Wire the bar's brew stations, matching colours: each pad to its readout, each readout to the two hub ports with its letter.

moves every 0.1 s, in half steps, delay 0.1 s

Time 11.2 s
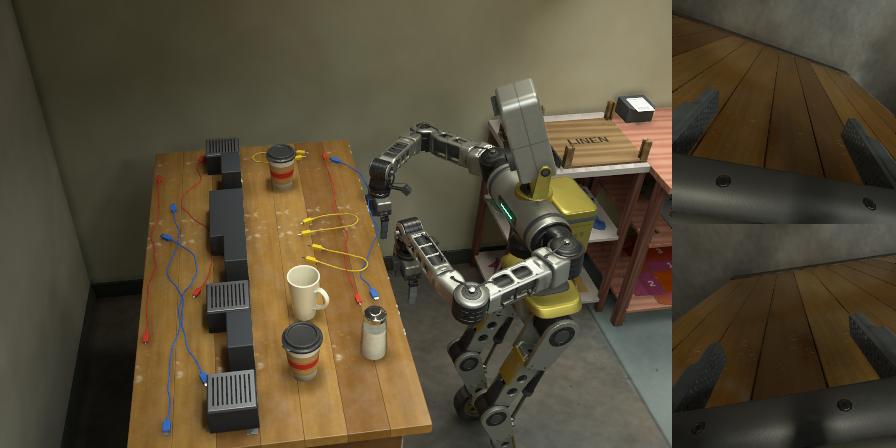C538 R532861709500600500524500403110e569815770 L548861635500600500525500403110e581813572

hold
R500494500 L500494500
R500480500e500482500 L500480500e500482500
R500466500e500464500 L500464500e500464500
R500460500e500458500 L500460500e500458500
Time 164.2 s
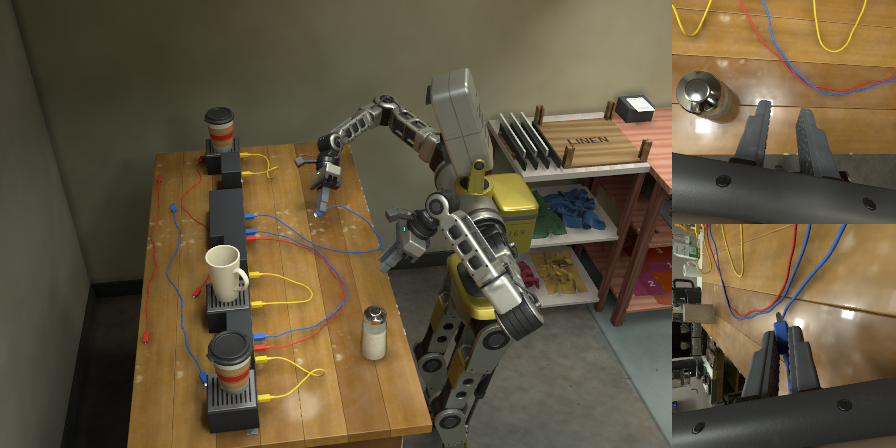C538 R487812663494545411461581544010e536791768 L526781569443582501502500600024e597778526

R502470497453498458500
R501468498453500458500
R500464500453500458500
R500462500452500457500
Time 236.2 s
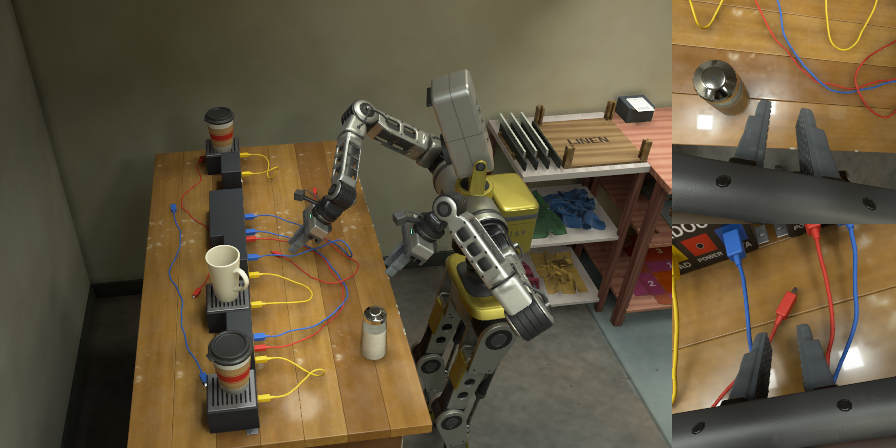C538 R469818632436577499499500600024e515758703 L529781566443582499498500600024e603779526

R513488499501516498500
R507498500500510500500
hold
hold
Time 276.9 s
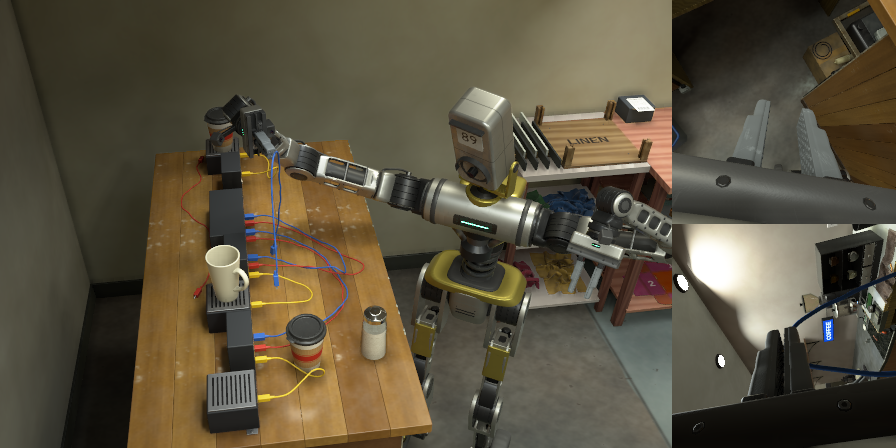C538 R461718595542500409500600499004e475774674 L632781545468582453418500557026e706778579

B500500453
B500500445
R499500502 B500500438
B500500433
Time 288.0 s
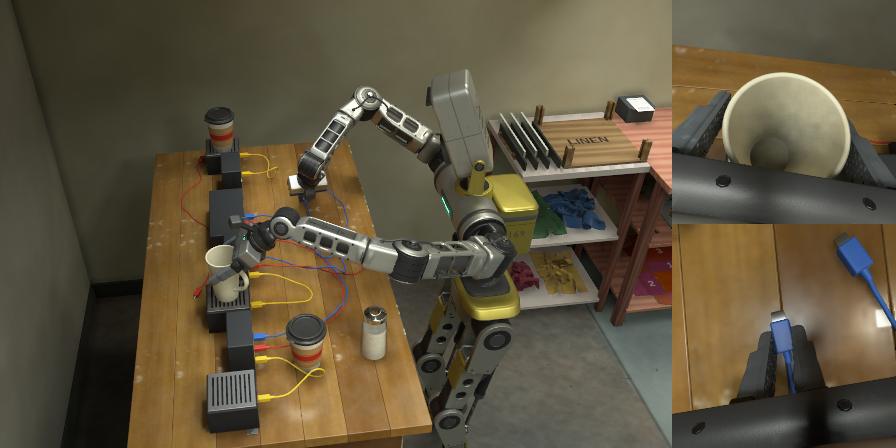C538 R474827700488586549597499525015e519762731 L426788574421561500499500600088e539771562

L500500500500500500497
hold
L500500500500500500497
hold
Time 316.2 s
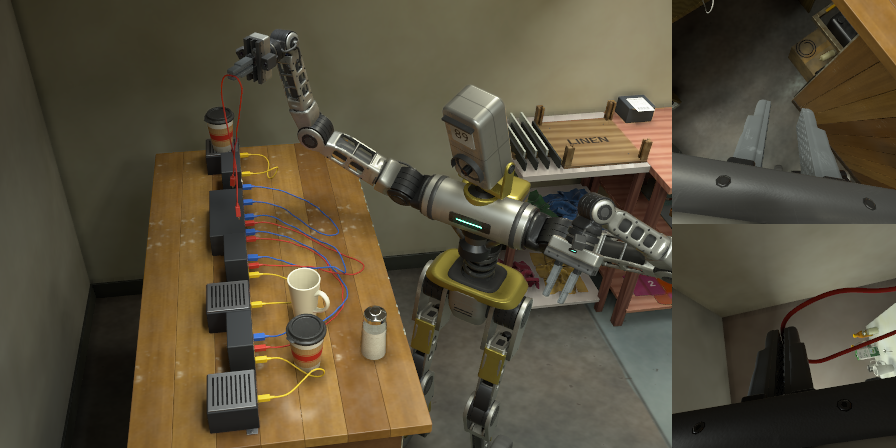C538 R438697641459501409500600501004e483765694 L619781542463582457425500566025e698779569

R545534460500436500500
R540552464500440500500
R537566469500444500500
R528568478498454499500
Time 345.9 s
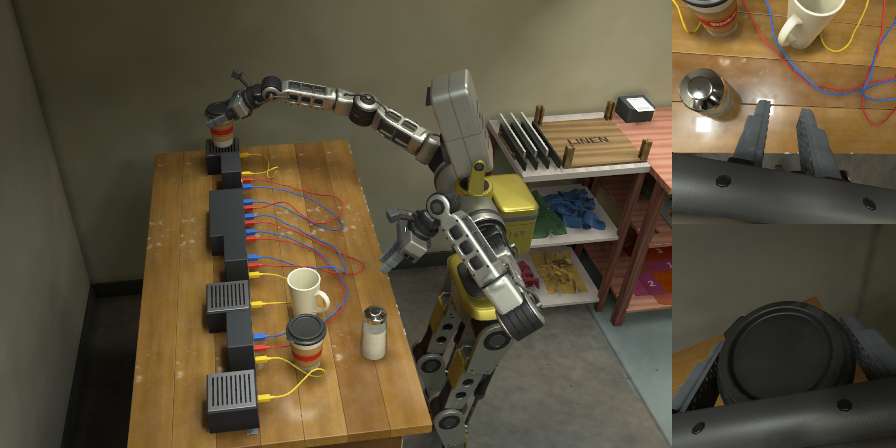C538 R402780744412547505506500600097e520773744 L526781569443582501502500600025e598779527

R552458479500498500500
R568466472500496500500e556470557
R580482468500496500500
R588496463500496500500
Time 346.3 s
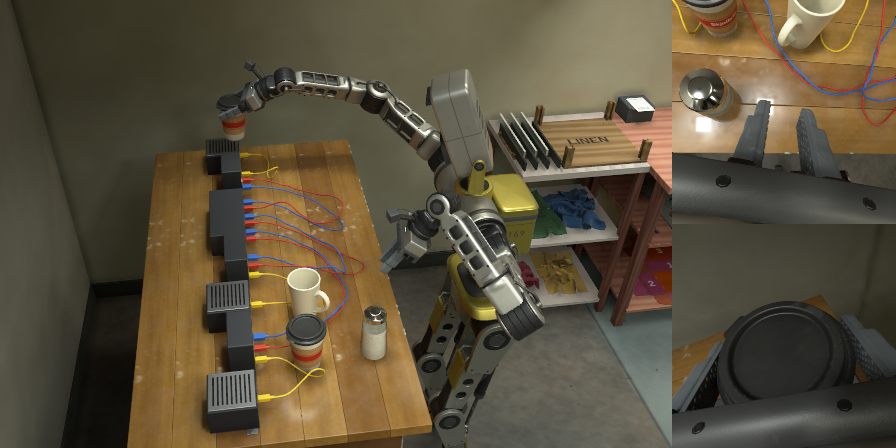C538 R416772739412547503504500600097e531767755 L526781569443582501502500600025e598778527

R590510463500494500500
R588522463500494500500
R585532464499494497500
R583542463499494497500
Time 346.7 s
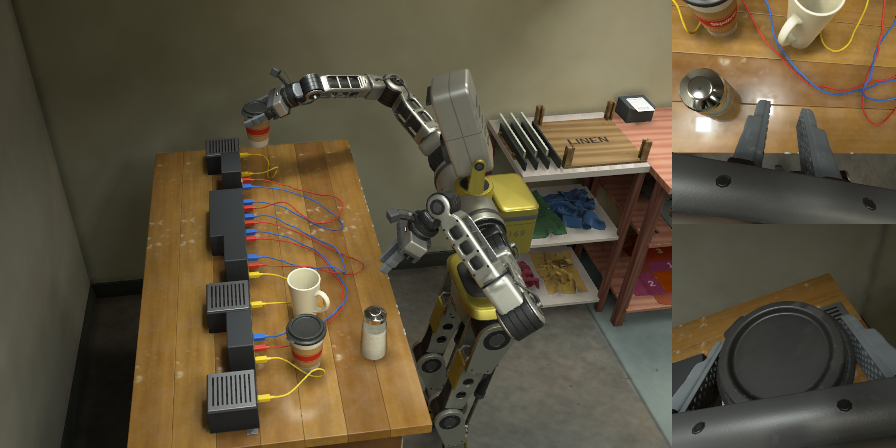C538 R435776730412547500500500600097e543770767 L526781569443582501502500600025e598778526

R578552467
R571558472500496500500
R557564475e529534526
R543566480499496497500e523530520
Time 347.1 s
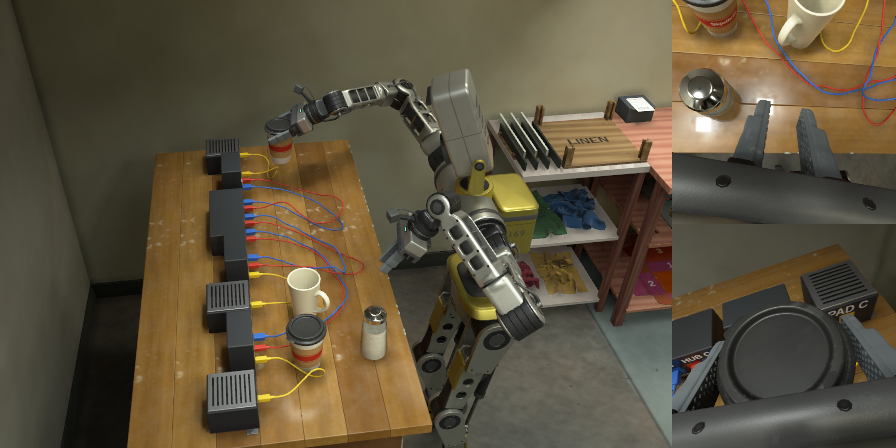C538 R452790723411546497497500600097e550778774 L526781569443582501502500600025e598778527

R529562488e517524514
R516558494500498500500
R507548497
R501538498
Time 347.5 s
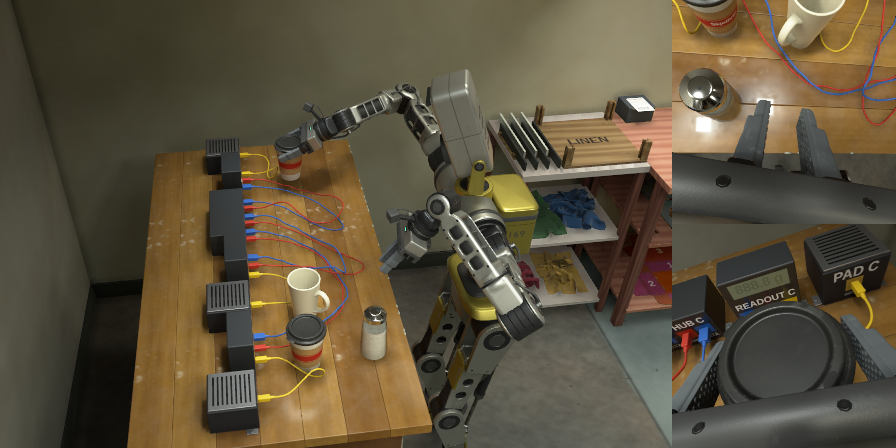C538 R455801722412546496495500600097e553784776 L526781569443582501502500600025e598779527

R500528500
R500520500
R500512500
hold
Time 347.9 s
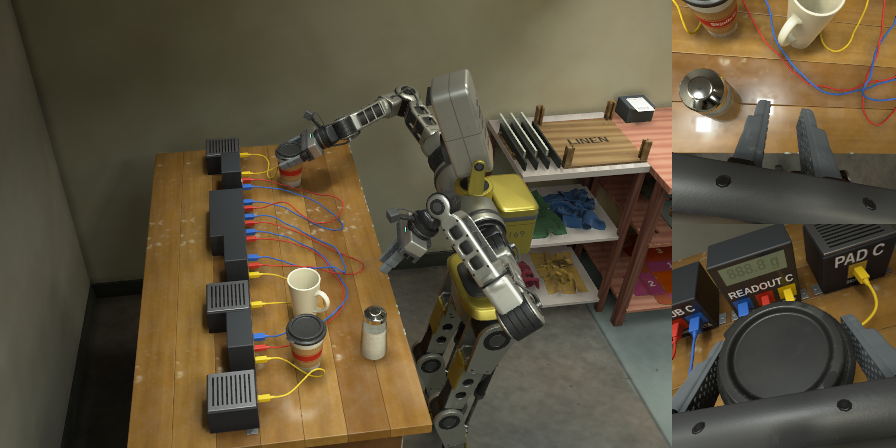C538 R455805722412546496495500600097e553785777 L526781569443582501502500600025e598779527

hold
R500502500501500498513
hold
hold
hold
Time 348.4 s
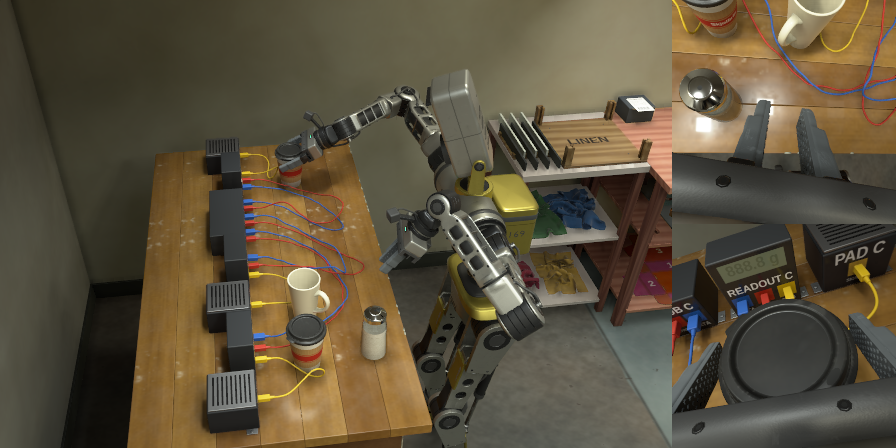C538 R455806722412547496495500600110e553785777 L526781569443582501502500600025e598779527

R500498500 L500500500500500500508
R504492500
R510482499 L500500500500500500526
R519466500
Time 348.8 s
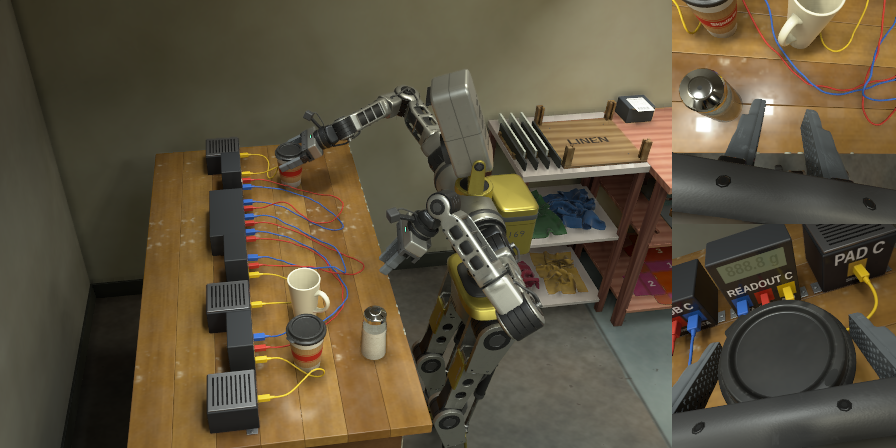C538 R456804722412547496495499600110e553785777 L526781569443582501502500600048e598779527

R528452501 L500500500500500500525
R542446498500496496500
R555448495500492488497 L500500500500500500506
R575454491501488479500
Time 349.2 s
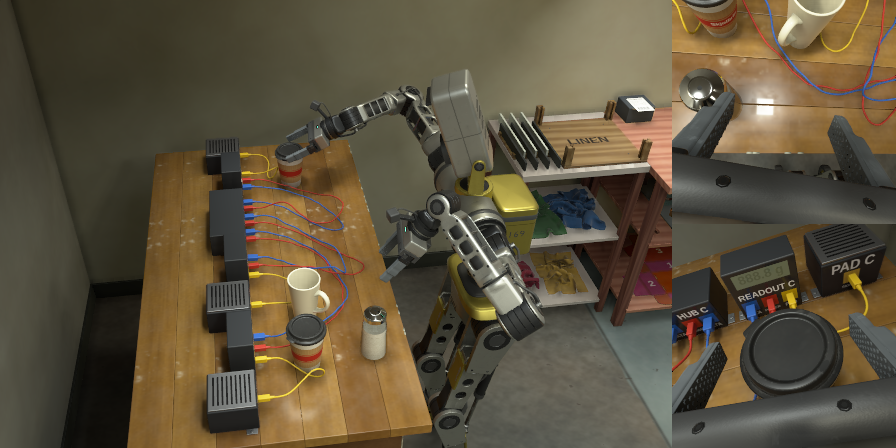C538 R463794722413549494493500600108e557785778 L526781569443582501502500600090e598779527

R592462486504484472497
R603468480505480466500
R606472480507478464497
R602472482508480465500
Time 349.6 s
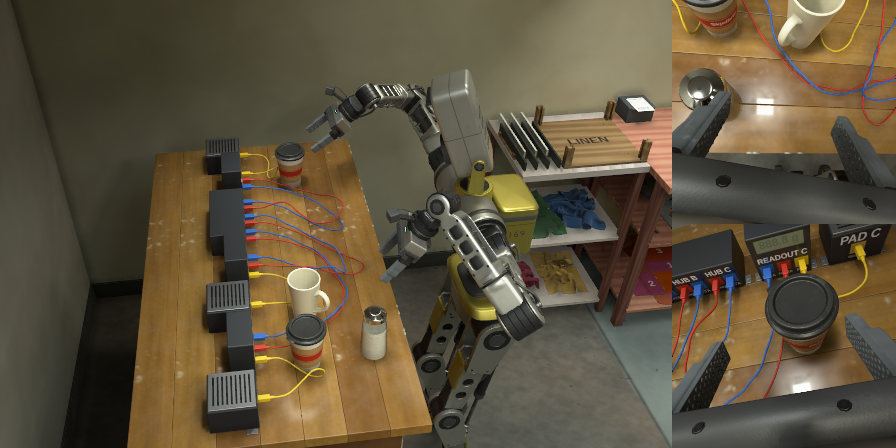C538 R484786718427567486480500598101e560783779 L526781569443582501502500600090e598779527

R592476486507482467497
R569482489506486475500
R543488492505492484497
R519496496
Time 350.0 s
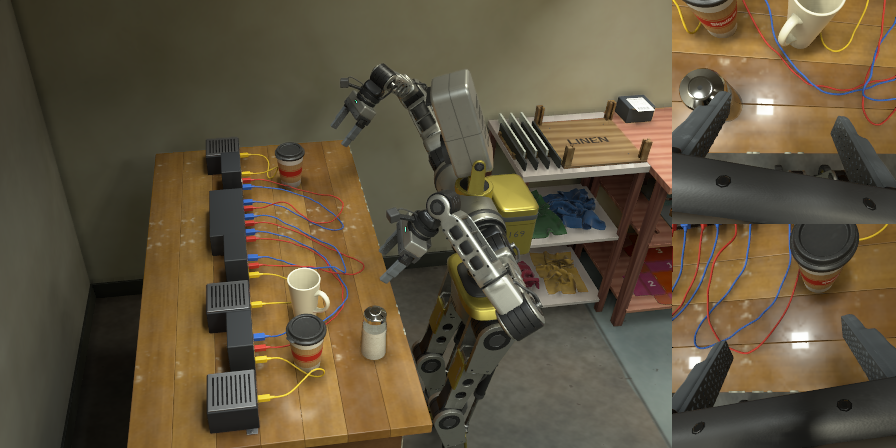C538 R502781716444581482468500595095e559779777 L526781569443582501502500600090e598779527

R506500499499500497497
R500500500
hold
hold
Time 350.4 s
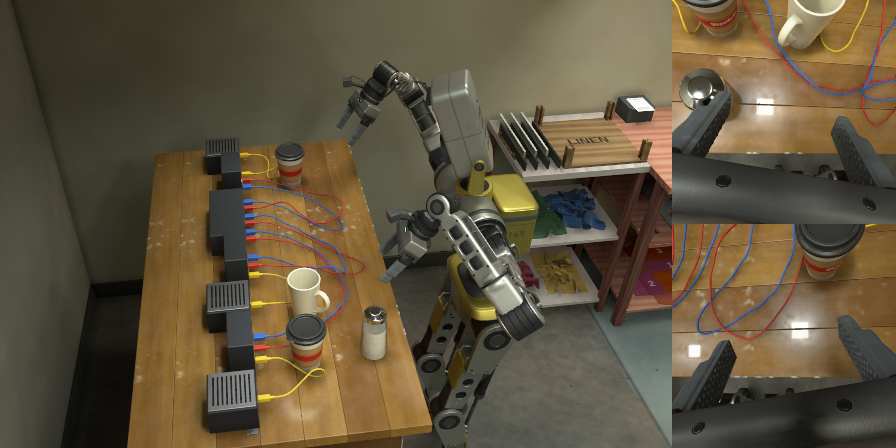C538 R503781715446582481468500595092e559778777 L526781569443582501502500600090e598779527

hold
L502498501
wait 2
L501500498
hold
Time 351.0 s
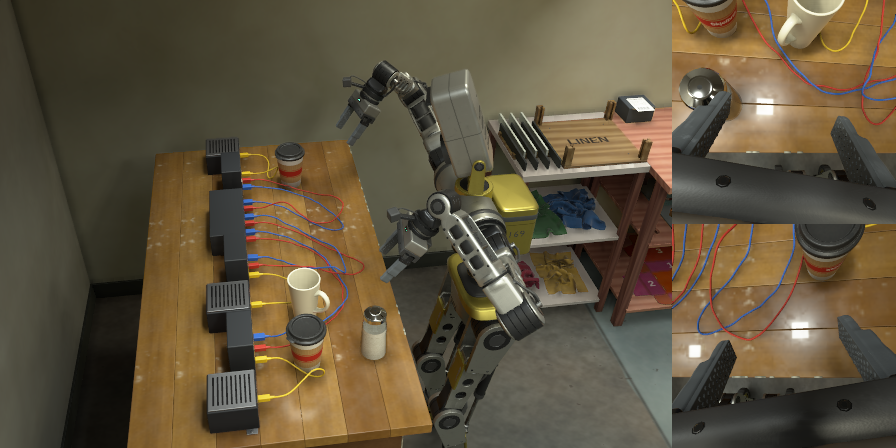C538 R503781715446582482468500595092e559778777 L526781569443582501502500600090e598778527

hold
hold
hold
hold
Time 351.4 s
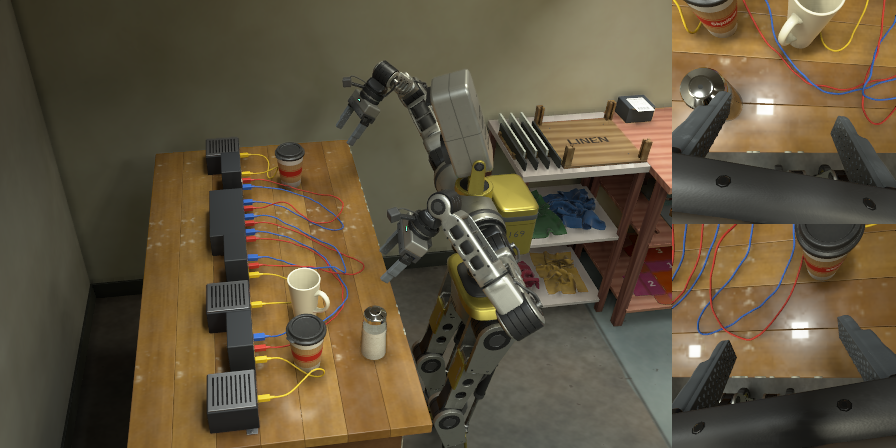C538 R503781715446582482468500595092e559778777 L527781569443582501502500600090e598779527

hold
hold
hold
hold
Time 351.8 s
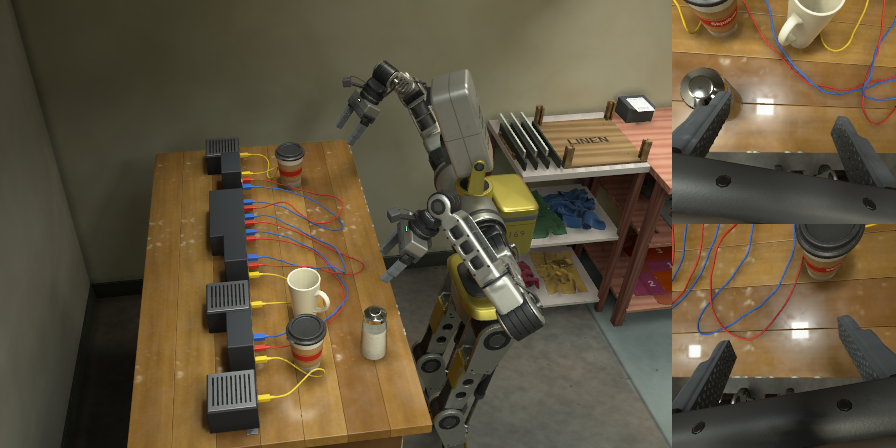C538 R503781715446582482468500595092e559778777 L527781569443582501502500600090e598779527

done
